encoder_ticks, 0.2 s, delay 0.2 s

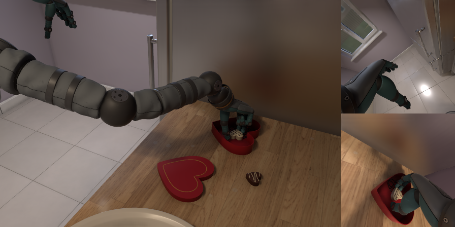R joints 32 68 -24 54 58 -50 1, 447 -620 931, -7 -16 -98, 91 -42 0, 43, tips 15 18 124, 24 76 126, 7 75 126, -10 41 59, -22 40 53. L joints 105 20 -77 109 72 -101 85, 427 -6 1162, 0 0 -100, -100 0 0, 96, tips 15 12 123, 21 -106 124, 4 -106 125, -13 -107 122, -28 -104 102. Torso joints 789. Camera -289 -777 1492, 74 38 -56, 45 -89 0
2415,2822,1775,2666,2712,1478,2060,43,15,18,124,24,76,126,7,75,126,-10,41,59,-22,40,53,3241,2281,1167,3293,2863,902,3014,96,15,12,123,21,-106,124,4,-106,125,-13,-107,122,-28,-104,102,789

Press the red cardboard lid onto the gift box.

2414,2826,1776,2670,2713,1475,2062,42,15,18,124,24,76,126,7,75,126,-10,40,65,-21,39,59,3241,2281,1167,3293,2863,902,3014,96,15,12,123,21,-106,124,4,-106,125,-13,-107,122,-28,-104,102,789
